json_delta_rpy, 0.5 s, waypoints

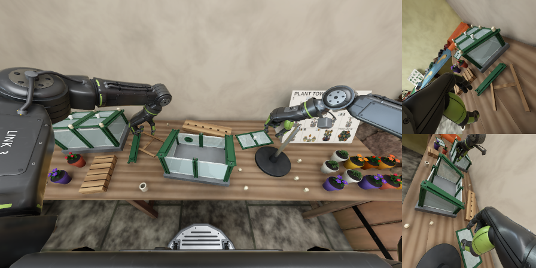R 472 -297 234, 0 1 -100, 53 85 1, 15, tips 15 25 124, 15 67 126, 6 44 74, -10 40 66, -21 39 59. L 519 260 183, -15 5 -99, -1 -100 -5, 52, tips 15 -13 124, 24 -80 126, 6 -80 125, -10 -41 66, -21 -39 59. Base. Head 0 49. Camera 102 -1 650, 66 0 -75, 0 -100 0

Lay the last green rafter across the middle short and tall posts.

{"right": {"position": {"x": -0.3, "y": -0.6, "z": -0.1}, "grip": 0.15, "thumb": {"thumb_x": -0.1, "thumb_y": 0.7, "thumb_z": 0.6}, "index": {"index_x": -0.2, "index_y": 0.4, "index_z": 0.0}, "middle": {"middle_x": -0.1, "middle_y": -0.4, "middle_z": -0.2}, "little": {"little_x": 0.3, "little_y": 0.0, "little_z": 0.1}}, "left": {"position": {"x": 33.9, "y": 109.7, "z": -70.8}, "rotation": {"roll": -0.6, "pitch": -6.9, "yaw": 6.7}, "thumb": {"thumb_x": 0.0, "thumb_y": 0.5, "thumb_z": 0.0}, "index": {"index_x": 0.0, "index_y": 0.1, "index_z": 0.0}, "middle": {"middle_x": -0.1, "middle_y": -0.6, "middle_z": 0.0}, "ring": {"ring_x": 0.0, "ring_y": 0.0, "ring_z": 0.1}, "little": {"little_x": -0.6, "little_y": 0.0, "little_z": 0.2}}, "base": {"forward": -0.1, "left": 0.0, "turn_left": 0.0}}
